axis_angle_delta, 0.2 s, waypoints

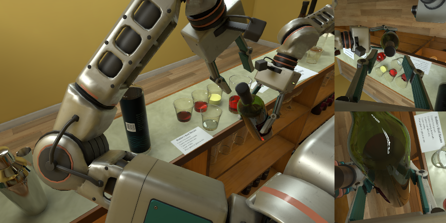R 316 -22 129, 3 43 -90, 100 0 3, 72. L 312 108 332, 1 -57 -82, 15 81 -56, 60. Camera 28 495 568, 67 -45 -59, -59 -81 -5

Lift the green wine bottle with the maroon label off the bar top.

right position: 0.0 -0.1 0.3; rotation: -0.91 -0.38 -0.17 0.2; gripper: 6.2
left position: 0.2 -0.8 -1.2; gripper: 5.2
